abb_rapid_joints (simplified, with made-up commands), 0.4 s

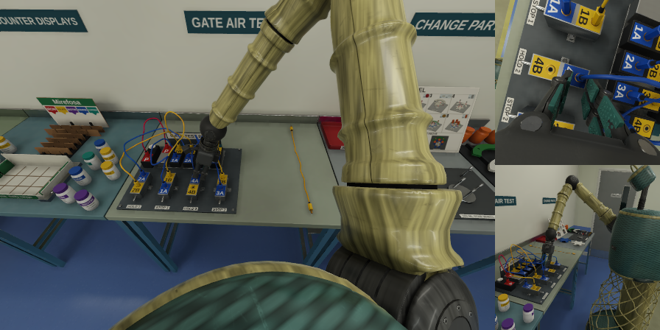R joints 134 24 19 120 -60 -14 -6, 673 -143 75, 19 29 -94, 84 -54 1, 28. Torso joints 682. Base. Head -30 46. Camera 120 -41 671, 60 -35 -72, -50 -87 0
MoveAbsJ [134.3,23.9,18.7,120.0,-59.5,-14.0,-5.7], v10, fine, tool0;
g_MoveTo 27.7;
Set_torso [681.6];
Set_base [0.0,0.0,0.0];
Set_head [-30.1,46.3];

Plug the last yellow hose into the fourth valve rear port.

MoveAbsJ [140.1,23.1,21.3,119.8,-53.6,-24.7,-2.7], v200, fine, tool0;
Set_head [-29.9,46.2];
